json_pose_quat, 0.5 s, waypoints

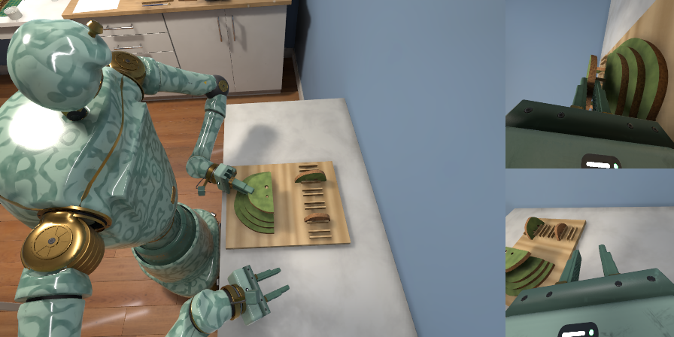R 470 -281 152, 81 33 -49, 39 -92 1, 34. L 404 -1 98, 85 -53 -2, -2 1 -100, 11. Base. Camera 430 -378 855, -2 52 -85, 100 -4 -4
{"right": {"position": [0.470, -0.281, 0.152], "rotation": [0.097, -0.845, -0.171, -0.498], "gripper": 0.034}, "left": {"position": [0.404, -0.001, 0.098], "rotation": [0.340, -0.347, 0.624, -0.612], "gripper": 0.011}, "base": [0.000, 0.000, 0.000]}

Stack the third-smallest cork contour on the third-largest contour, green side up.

{"left": {"position": [0.403, -0.001, 0.092], "rotation": [0.340, -0.348, 0.625, -0.611], "gripper": 0.000}}
